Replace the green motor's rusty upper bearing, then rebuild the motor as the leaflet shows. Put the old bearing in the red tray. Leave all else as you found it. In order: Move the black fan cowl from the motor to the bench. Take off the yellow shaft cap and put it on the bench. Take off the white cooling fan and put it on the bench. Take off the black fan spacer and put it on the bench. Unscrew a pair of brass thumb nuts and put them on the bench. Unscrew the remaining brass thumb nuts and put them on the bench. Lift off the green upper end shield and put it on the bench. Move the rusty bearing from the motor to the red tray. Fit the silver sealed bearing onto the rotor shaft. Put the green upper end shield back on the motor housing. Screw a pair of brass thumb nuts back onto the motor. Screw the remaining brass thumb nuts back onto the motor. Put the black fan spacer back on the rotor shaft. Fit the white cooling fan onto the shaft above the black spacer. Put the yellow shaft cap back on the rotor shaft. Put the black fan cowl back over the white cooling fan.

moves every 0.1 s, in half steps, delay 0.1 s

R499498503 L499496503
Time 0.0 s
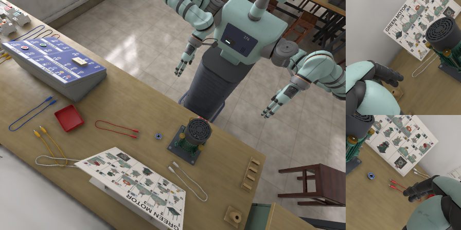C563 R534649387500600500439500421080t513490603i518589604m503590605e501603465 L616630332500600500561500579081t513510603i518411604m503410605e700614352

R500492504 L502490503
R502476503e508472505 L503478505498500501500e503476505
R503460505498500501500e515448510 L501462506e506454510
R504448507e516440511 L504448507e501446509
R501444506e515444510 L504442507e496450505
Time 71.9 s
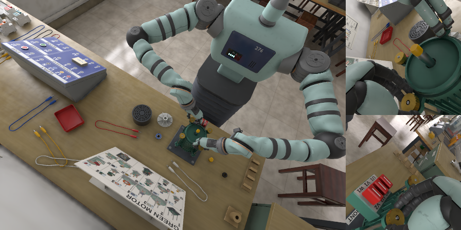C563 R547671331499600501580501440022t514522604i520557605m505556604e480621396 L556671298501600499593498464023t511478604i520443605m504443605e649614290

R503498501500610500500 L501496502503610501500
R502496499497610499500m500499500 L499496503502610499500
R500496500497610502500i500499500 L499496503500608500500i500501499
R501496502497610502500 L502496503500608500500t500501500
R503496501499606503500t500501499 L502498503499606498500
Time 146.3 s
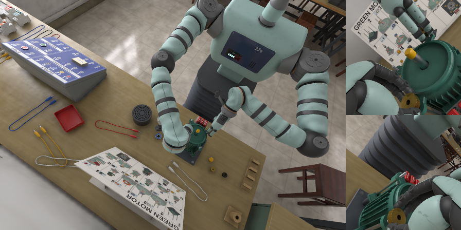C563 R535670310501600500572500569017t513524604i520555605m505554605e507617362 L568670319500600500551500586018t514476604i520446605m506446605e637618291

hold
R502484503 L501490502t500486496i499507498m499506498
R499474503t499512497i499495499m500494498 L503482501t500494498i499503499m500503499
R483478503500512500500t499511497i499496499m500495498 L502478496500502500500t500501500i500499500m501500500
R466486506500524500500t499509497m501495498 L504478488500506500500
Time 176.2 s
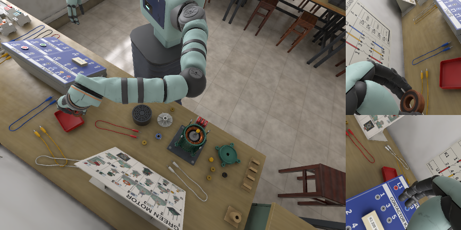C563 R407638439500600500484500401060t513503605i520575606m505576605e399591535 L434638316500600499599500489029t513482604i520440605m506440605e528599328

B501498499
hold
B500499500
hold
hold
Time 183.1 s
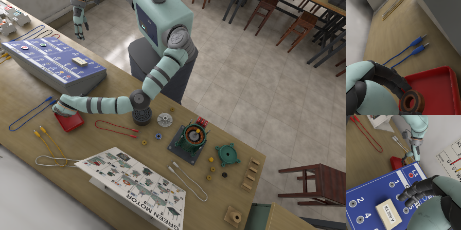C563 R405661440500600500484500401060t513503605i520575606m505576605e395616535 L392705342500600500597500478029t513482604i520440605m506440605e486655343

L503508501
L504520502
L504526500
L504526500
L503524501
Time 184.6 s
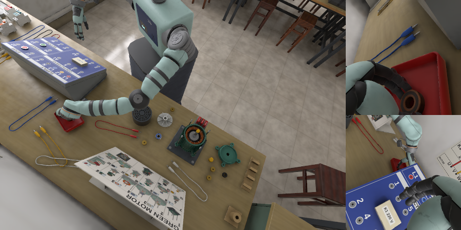C563 R405660440500600500487500401070t513498605i520581606m506581606e395616535 L392715342500600500597500478031t513483604i520439605m506440605e485659346

R490490487500484500500 L504484500t501502500i500497500m500497500
R489492486500486500500 L503468501t500503500i500497500m500497500
R489492486500486500500 L503450501t500508500i500492500m500492500
R489494486500486500500 L505436501t500510500i500491500m500490500
R488496484500486500500 L509422504e507460477
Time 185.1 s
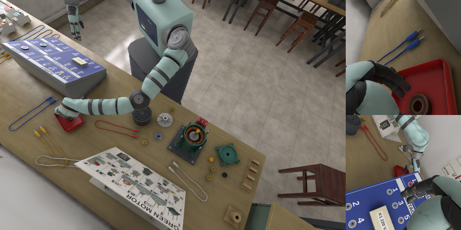C563 R402657436500600500501500400077t513495605i520584606m506584605e393618532 L392709342500600500597500478040t513487604i520435605m506435605e486657344

R490498483500486500500 L513410506500498500500t500504500
R489498486499486503500 L524404509
R489496486499486503500 L536402513502498499500
R489496486500484500500 L551408518
R489498486500484500500 L563418523499498498500
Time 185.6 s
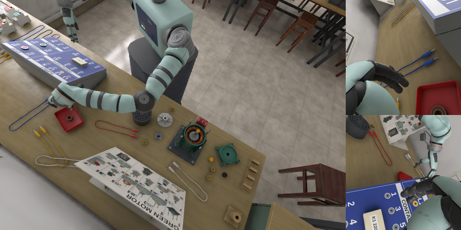C563 R398657432500600500515500401077t513495605i520584606m506584605e390621527 L397685344499600500598501479055t513494604i520428605m506427605e492645336

R488498484500486500500 L572430526
R488496484500486500500 L581438530502498499500
R489496486498486501500 L588450533
R489498486499486503500 L592460536503498498500
R487498487501486502500 L594470536
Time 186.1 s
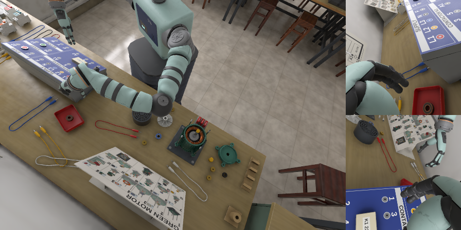C563 R394657427500600500529500404077t513495605i520584606m506584605e387625521 L417667351499600499598501481055t513494604i520428605m506427605e510634327

R487500487500486500500 L596476535
R489502486500486500500 L597482537501498497500
R489504486500486500500 L598490539
R491506489500486500500 L589494535
R493508492498488501500 L577496531503498498500
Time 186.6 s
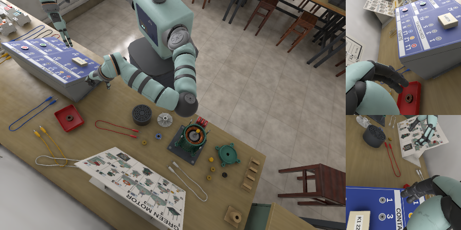C563 R390658423501600500543500410077t513495605i520584606m506584605e385628514 L443661361499600499599501484055t513494604i520428605m506427605e532625325

R495510496499492503500 L559496525
R499508498501494502500 L543498516
R500502500500496500500 L522498510
L507498503
R501498502
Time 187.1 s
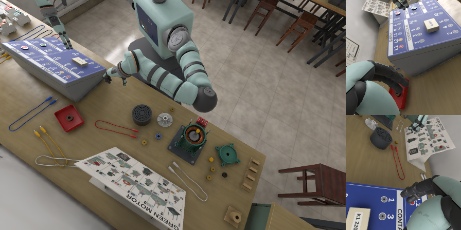C563 R389661421500600500550500413077t513495605i520584606m506584605e384630511 L457661367500600500599500484055t513494604i520428605m506427605e545619327

hold
hold
hold
R502496503
R500496504
hold
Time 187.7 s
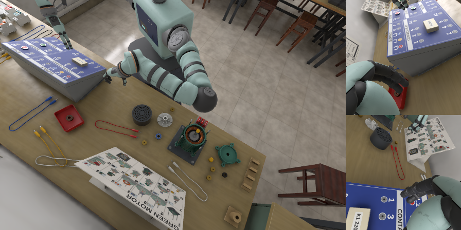C563 R389661422500600500550500413077t513495605i520584606m506584605e385630511 L457661367500600500599500484055t513494604i520428605m506427605e545619327

hold
hold
R503492501 L504492502498500501500
R504478502e502486496 L504478502e499486503
R502462503e508472498 L504462502e500472504
R502448503498500501500e511462495 L504450502e501460506
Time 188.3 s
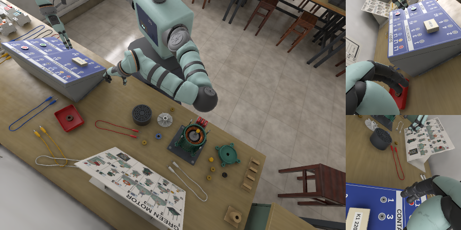C563 R389659422500600500550500413077t513495605i520584606m506584605e385629512 L457659367500600500599500484055t513494604i520428605m506427605e545617327

R505444504e510456494 L502444503e499456505
R504448502e509456492 L501446502e499458505
R500456500e508460493 L500456500e500460504
R499466498e508468493 L500464500e500466504
R500464500e508468493 L500462500e499466503
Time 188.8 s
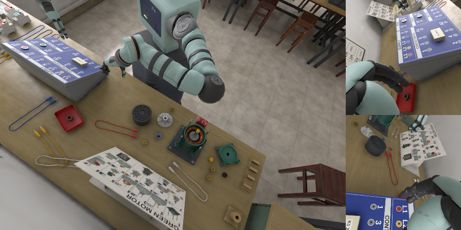C563 R389645422500600499550499413077t513495605i520584606m506584605e388617511 L458645367500600500599500484055t513494604i520428605m506427605e546605329

R499462503e509466495 L500462500e499466503
R501476502e509474495 L501476502e499472503
R503490501500500500500e503488493
hold
R501498502 L500496500
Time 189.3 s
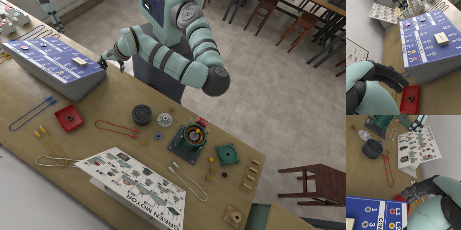C563 R389638422500600499550500413077t513495605i520584606m506584605e390609511 L457638367500600500599500484055t513494604i520428605m506427605e546597330

L500498500
R501496502
R501496502
hold
R501504502 L501502502
R500514500e498516497 L500512500e496516498
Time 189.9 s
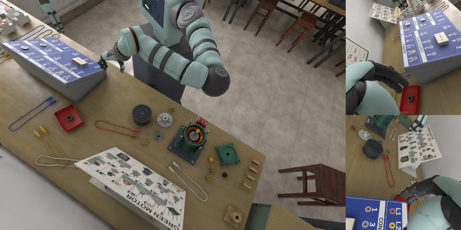C563 R389638422500600500550500413077t513495605i520584606m506584605e390609510 L457638367500600500599500484055t513494604i520428605m506427605e546597330

R500520500e495524496 L500520500502500499500e493524497
R500516500502500499500 L500516500
hold
hold
hold
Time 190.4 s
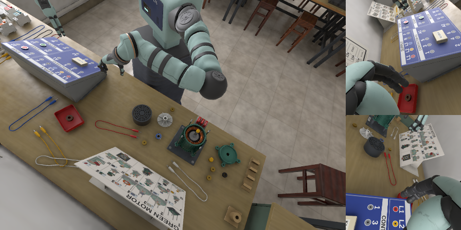C563 R388642421501600500550500413077t513495605i520584606m506584605e389612510 L457642366500600501599500484055t513494604i520428605m506427605e546600330

hold
B500501500
B498507504
B494518510
B489530517
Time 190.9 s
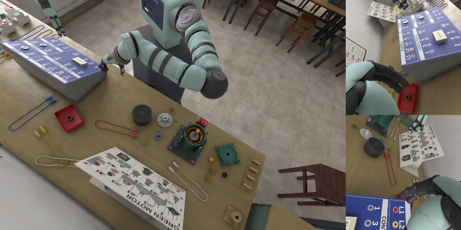C563 R389642421501600500550500414077t513495605i520584606m506584605e390612508 L458642366501600500599499485055t513494604i520428605m506427605e548600329

B485541523
B482549527
B480554530
B479555531
B479554530
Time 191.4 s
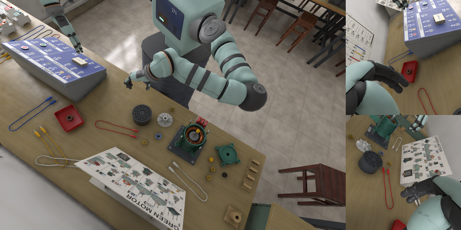C563 R415642396500600500558500419077t513495605i520584606m506584605e407612484 L489642347500600501600500494055t513494604i520428605m506427605e581600320

B481550528
B484543524
B488533518
B493521512
B497509506
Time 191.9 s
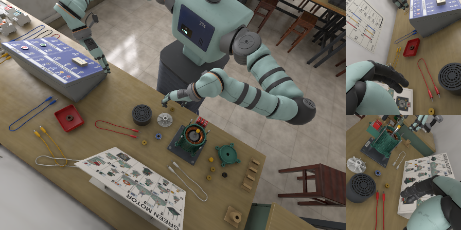C563 R445642372500600501566501425077t513495605i520584606m506584605e428613460 L523642331500600501600500504055t513494604i520428605m506427605e616600313

B499508504
B498518509
B495531516
B493543523
B492552528
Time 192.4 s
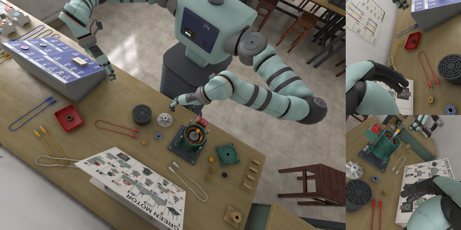C563 R452643365502600500568499427077t513495605i520584606m506584605e435612449 L531642327501600500600499507055t513494604i520428605m506427605e630600310

B492557530
B491558531
B491557530
B492552528
B494544524
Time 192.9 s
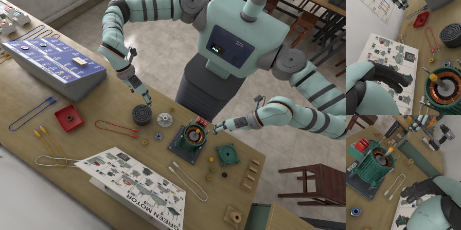C563 R491642335500600501576500435077t513495605i520584606m506584605e461612419 L574642306500600501598500519055t513494604i520428605m506427605e669600302

B495533518
B497521511
hold
hold
hold
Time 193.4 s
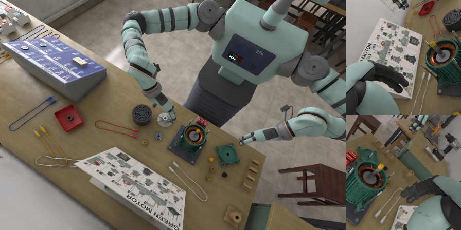C563 R510642322500600501580501440077t513495605i520584606m506584605e475613405 L595642299499600501597500525055t513494604i520428605m506427605e689601300

hold
hold
hold
hold
hold
